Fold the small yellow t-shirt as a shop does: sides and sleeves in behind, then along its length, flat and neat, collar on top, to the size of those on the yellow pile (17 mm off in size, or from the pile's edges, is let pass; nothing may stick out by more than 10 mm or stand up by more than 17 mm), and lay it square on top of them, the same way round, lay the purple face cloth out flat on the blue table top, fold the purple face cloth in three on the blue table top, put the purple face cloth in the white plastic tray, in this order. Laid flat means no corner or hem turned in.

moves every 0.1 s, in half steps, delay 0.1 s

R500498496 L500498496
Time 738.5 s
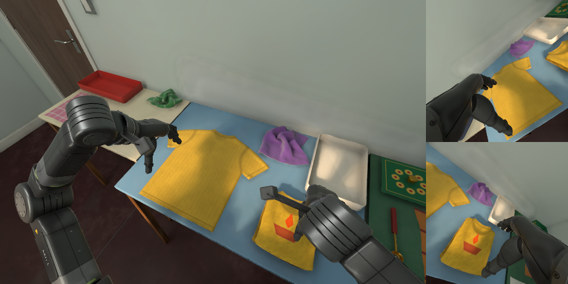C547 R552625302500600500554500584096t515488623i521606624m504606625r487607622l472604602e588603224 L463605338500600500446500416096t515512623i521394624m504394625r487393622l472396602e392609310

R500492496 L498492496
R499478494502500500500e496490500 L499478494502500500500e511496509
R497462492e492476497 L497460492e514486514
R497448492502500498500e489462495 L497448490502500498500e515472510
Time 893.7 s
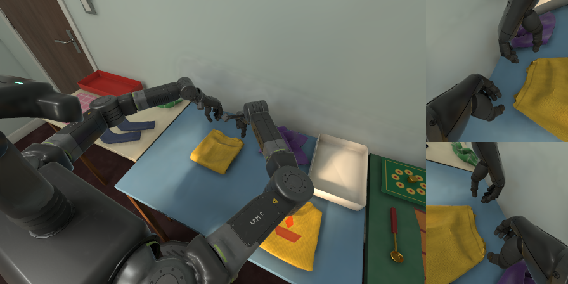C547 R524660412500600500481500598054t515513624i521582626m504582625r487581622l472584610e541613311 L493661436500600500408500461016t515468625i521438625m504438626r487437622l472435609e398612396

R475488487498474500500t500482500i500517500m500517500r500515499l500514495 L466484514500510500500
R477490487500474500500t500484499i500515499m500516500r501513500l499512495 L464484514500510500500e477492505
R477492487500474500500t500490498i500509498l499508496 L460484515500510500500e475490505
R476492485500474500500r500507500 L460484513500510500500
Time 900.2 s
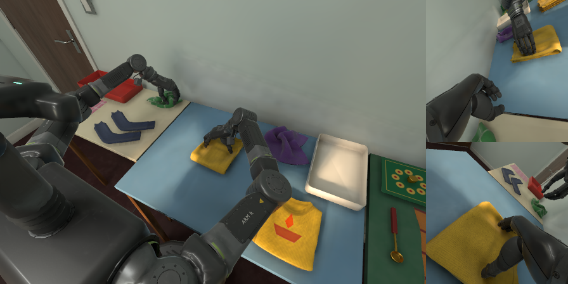C547 R499674399500600500408500538096t515488622i521607623m504607625r488607622l471604602e532624317 L444646452501600500400501497016t515468625i521438625m504438626r487437622l472435609e369608397

Rt500503500
Rm499499500
Rt500503500i500499500
Rt500502501
Ri500499500
hold
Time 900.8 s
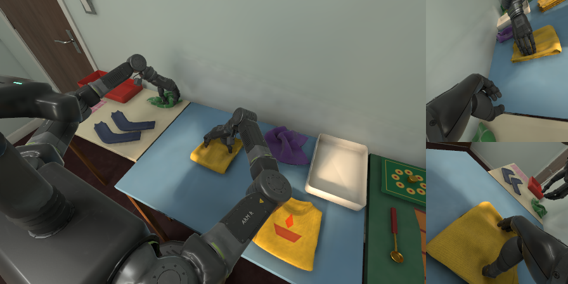C547 R499674399500600500408500538096t515491623i521606624m504606625r488607622l471604602e532624317 L444646452501600500400501497016t515468625i521438625m504438626r487437622l472435609e369608397

hold
Rm500499501
Ri500498501
Ri500497501m501499501
Ri499495501
Ri499495501
Ri499496501
Ri500496501
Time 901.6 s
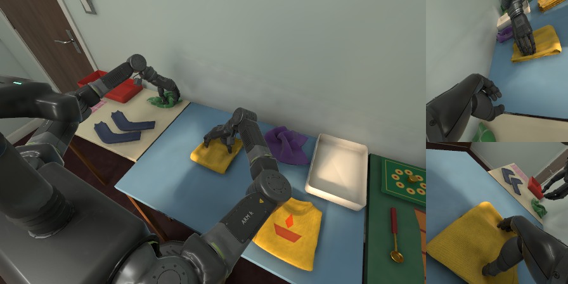C547 R499674399500600500408500538096t515491623i520601625m504606626r488607622l471604602e532624317 L444646452501600500400501497016t515468625i521438625m504438626r487437622l472435609e369608397

Ri500496501
Ri500496501
Ri500496501
Ri500496501
Rm500500499
Ri501496501
hold
hold
Rt501501500
Rm499501501
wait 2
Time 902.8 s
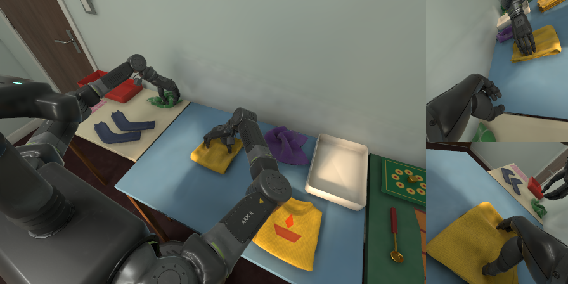C547 R499674399500600500408500538094t516492623i521596626m504606626r488607622l471604602e532624317 L444646452501600500400501497016t515468625i521438625m504438626r487437622l472435609e369608397

hold
hold
Ri500498500
hold
hold
Rm500501499
Rt500501500
Ri499498501
Ri499497501
hold
Ri500498500
hold
Ri500499500
Rm500501500
Rm500501501
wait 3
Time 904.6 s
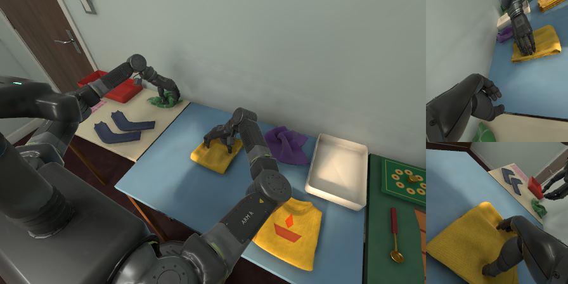C547 R499674399500600500408500538095t516492623i520596626m504607626r488607622l471604602e532624317 L444646452501600500400501497016t515468625i521438625m504438626r487437622l472435609e369608397

Ri501498501
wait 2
Ri500499500
hold
Ri500501499
hold
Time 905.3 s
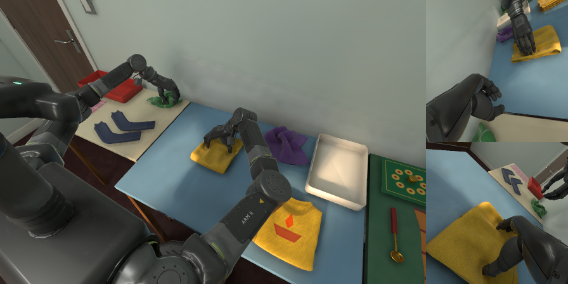C547 R499674399500600500408500538095t516492623i521597626m504607626r488607622l471604602e532624317 L444646452501600500400501497016t515468625i521438625m504438626r487437622l472435609e369608397

Ri500501500m500500499
hold
Ri500499500
Ri500499500
hold
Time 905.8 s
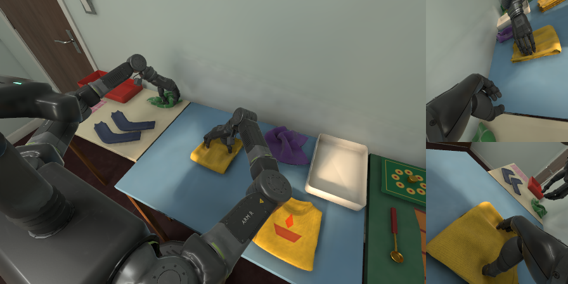C547 R499674399500600500408500538095t516492623i521597626m504607625r488607622l471604602e532624317 L444646452501600500400501497016t515468625i521438625m504438626r487437622l472435609e369608397

hold
hold
Rm500500501
Ri500499500
hold
Ri500498500
hold
Ri500498501
Ri499497501
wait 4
Ri500498500
hold
Ri501499500
Rm500501499
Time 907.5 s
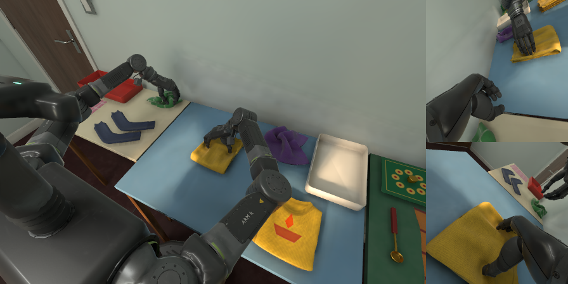C547 R499674399500600500408500538095t516492623i521596626m504606625r488607622l471604602e532624317 L444646452501600500400501497016t515468625i521438625m504438626r487437622l472435609e369608397

Ri501498501
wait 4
Ri500499500m500500501
hold
Ri499500500
hold
hold
Ri501500500m499500500
Ri500501500
Rt499500500
hold
R500500498500500500500i501501499
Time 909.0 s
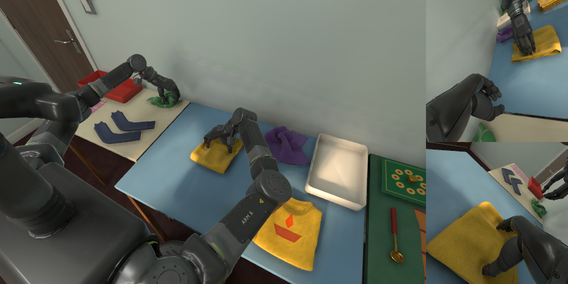C547 R499674399500600500408500538095t515491623i520597627m503607625r488607622l471604602e532624317 L444646452501600500400501497016t515468625i521438625m504438626r487437622l472435609e369608397

R502500498502500502500t500501500i501502499
R502502496502500504500i501503499
Rm501500500
R500502498502504502500i500501500
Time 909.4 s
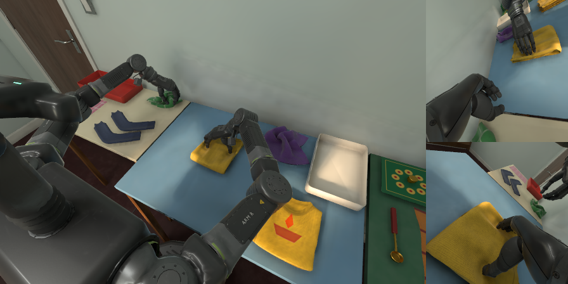C547 R499674399498600501408498538096t515492623i521599626m504607625r488607622l471604602e532625316 L444646452501600500400501497016t515468625i521438625m504438626r487437622l472435609e369608397

R500500498502514500500
R500502496500522500500i500499500
R500502496500526500500t501501501
R500502498500528500500
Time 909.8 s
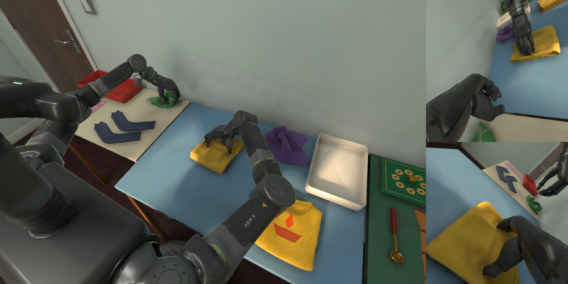C547 R499674399498600502413497549096t514491623i521599626m505607625r488607622l471604602e535626313 L444646452501600500400501497016t515468625i521438625m504438626r487437622l472435609e369608397

R500502498500528500500i499499501m499499500
R500502496500530500500t502501500i499498501
R502504496500530500500
R502504496500528500500t503500500
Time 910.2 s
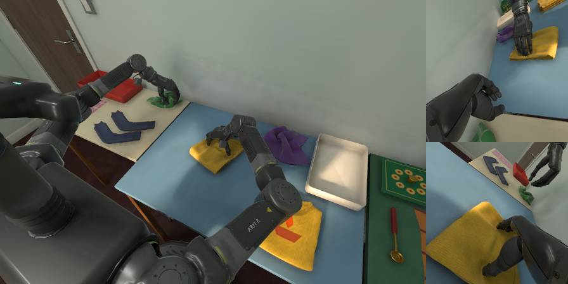C547 R499674399498600502424498565096t515491623i521598626m504607625r488607622l471604602e538626309 L444646452501600500400501497016t515468625i521438625m504438626r487437622l472435609e369608397

R502502496500528500500i500500499
R500502496500528500500
R500504496500528500500t502501500i500501500m500499500
R500504498500528500500
